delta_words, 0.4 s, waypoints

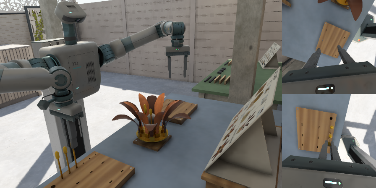R -284 437 686, 0 100 0, -83 0 55, 12. L 193 332 1187, 0 100 0, -100 0 7, 73. Base. Camera 578, -2 34 94, 100 5 0

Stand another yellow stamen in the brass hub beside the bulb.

R right 15 up 103 away 9 tipaway 0 close 12 L right 0 B500500500
